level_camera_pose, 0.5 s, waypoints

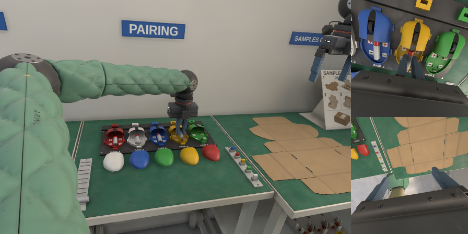R 493 162 676, 0 100 0, 96 0 27, 110. L 56 452 779, 0 100 0, 97 0 24, 13. Base. Camera 494, 3 45 89, 100 -8 0
R623540419500600500596500527110 L514613445500600500597500524013 B500500500

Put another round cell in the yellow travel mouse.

R624541419 L514616445500600500597500524000
